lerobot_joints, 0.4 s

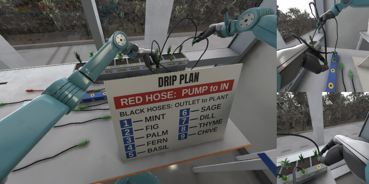R joints 109 47 -89 63 92 -42 57, 760 -312 210, 30 62 -73, 90 -45 -1, 2, tips 15 35 124, 16 58 126, 6 45 64. L joints 80 3 -46 58 81 -67 5, 611 -91 125, -36 -49 -80, -72 68 -9, 3, tips 14 -34 124, 16 -58 125, 7 -45 65. Torso joints 194. Base. Head 0 50. Camera 195 0 442, 64 0 -76, 0 -100 0
{"right_j1.pos": 108.7, "right_j2.pos": 47.1, "right_j3.pos": -88.6, "right_j4.pos": 62.5, "right_j5.pos": 91.6, "right_j6.pos": -42.1, "right_j7.pos": 57.0, "right_grip.pos": 2, "right_thumb_x.pos": 14.7, "right_thumb_y.pos": 35.0, "right_thumb_z.pos": 123.8, "right_index_x.pos": 16.2, "right_index_y.pos": 58.3, "right_index_z.pos": 126.0, "right_middle_x.pos": 6.1, "right_middle_y.pos": 44.9, "right_middle_z.pos": 63.7, "left_j1.pos": 80.3, "left_j2.pos": 2.7, "left_j3.pos": -45.7, "left_j4.pos": 58.1, "left_j5.pos": 80.9, "left_j6.pos": -67.3, "left_j7.pos": 4.8, "left_grip.pos": 3, "left_thumb_x.pos": 13.8, "left_thumb_y.pos": -34.0, "left_thumb_z.pos": 124.3, "left_index_x.pos": 15.8, "left_index_y.pos": -58.3, "left_index_z.pos": 125.4, "left_middle_x.pos": 6.8, "left_middle_y.pos": -44.6, "left_middle_z.pos": 65.2, "t1.pos": 193.8, "forward.pos": 0.0, "left.pos": 0.0, "turn_left.pos": 0.0, "pan.pos": 0.0, "tilt.pos": 49.9}

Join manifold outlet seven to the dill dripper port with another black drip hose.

{"right_j1.pos": 97.7, "right_j2.pos": 45.4, "right_j3.pos": -86.3, "right_j4.pos": 58.3, "right_j5.pos": 97.2, "right_j6.pos": -28.5, "right_j7.pos": 49.3, "right_grip.pos": 0, "right_thumb_x.pos": 15.7, "right_thumb_y.pos": 40.8, "right_thumb_z.pos": 122.2, "right_index_x.pos": 17.0, "right_index_y.pos": 52.1, "right_index_z.pos": 124.1, "right_middle_x.pos": 6.1, "right_middle_y.pos": 44.8, "right_middle_z.pos": 63.3, "left_j1.pos": 75.8, "left_j2.pos": -0.6, "left_j3.pos": -46.4, "left_j4.pos": 55.8, "left_j5.pos": 79.5, "left_j6.pos": -61.9, "left_j7.pos": 8.2, "left_grip.pos": 0, "left_thumb_x.pos": 14.8, "left_thumb_y.pos": -40.9, "left_thumb_z.pos": 122.4, "left_index_x.pos": 16.8, "left_index_y.pos": -52.0, "left_index_z.pos": 123.4, "left_middle_x.pos": 6.8, "left_middle_y.pos": -44.6, "left_middle_z.pos": 65.4, "t1.pos": 193.9, "forward.pos": 0.0, "left.pos": 0.1, "turn_left.pos": 0.0, "pan.pos": 0.0, "tilt.pos": 49.9}
